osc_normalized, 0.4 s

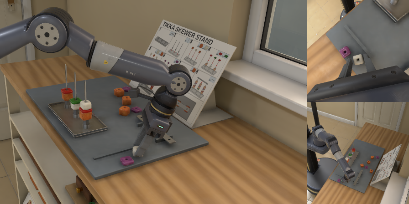R 531 -323 37, -37 18 -91, 41 91 1, 37. Base. Camera 56 -1072 585, 51 75 -42, 84 -54 6

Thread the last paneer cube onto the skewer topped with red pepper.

[0.002, 0.002, -0.013, 0.001, 0.003, -0.014, 0.61, 0.000, 0.000, 0.000]
